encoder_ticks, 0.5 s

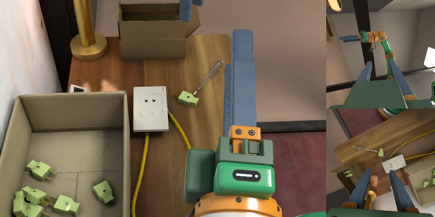R joints -52 111 33 100 100 -68 53, 337 -328 239, 1 1 -100, 50 86 1, 42. L joints 30 32 -34 88 141 -70 4, 336 -15 393, -14 -97 20, 4 19 98, 40. Torso joints 591. Camera 423 257 642, -4 -66 -75, -100 5 1
1460,3310,2426,3191,3183,1279,2652,42,2385,2412,1659,3049,3653,1251,2091,40,591

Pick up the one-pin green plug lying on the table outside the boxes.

1460,3305,2437,3192,3181,1267,2653,42,2382,2411,1667,3058,3647,1253,2102,40,566
